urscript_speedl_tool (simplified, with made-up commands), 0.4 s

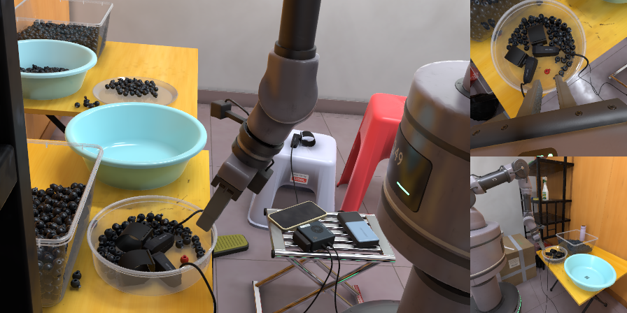R 12 520 737, -36 93 13, 35 0 94, 26. Camera 634, 5 48 88, 99 -10 0

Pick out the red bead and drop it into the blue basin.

speedl(in_tool([0.005, -0.011, 0.107, -0.07, 0.00, 0.17]), a=5)
rq_move(195)
